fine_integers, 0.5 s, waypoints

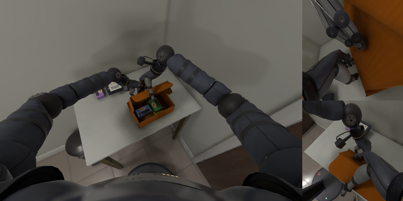R 486 42 218, -60 4 -80, 64 61 -46, 96, tips 17 -20 120, 21 104 125, 5 108 125, -12 108 121, -28 105 102. L 574 100 76, -19 -3 -98, -55 83 8, 30, tips 15 -24 124, 21 -69 125, 4 -69 125, -13 -69 121, -27 -71 110. Base. Head 2 57. Camera 119 2 739, 54 1 -84, 3 -100 0
48627,4155,21772,-11251,-22584,3281,9600,1674,-2006,11962,2103,10419,12474,491,10761,12482,-1240,10753,12111,-2821,10455,10212,57370,10042,7554,8519,-28240,-428,2990,1494,-2409,12419,2089,-6902,12509,383,-6895,12536,-1269,-6949,12128,-2733,-7137,10956,0,0,0,277,10007

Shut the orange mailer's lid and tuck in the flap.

46077,2602,16946,-11382,-25238,-1117,9168,1298,-321,12478,2101,10579,12452,353,10547,12537,-1280,10642,12199,-2816,10472,10207,57383,9941,7542,8503,-28235,-438,2992,1492,-2416,12419,2095,-6950,12558,384,-6910,12541,-1266,-6935,12206,-2736,-7151,10957,3,0,4,272,10006
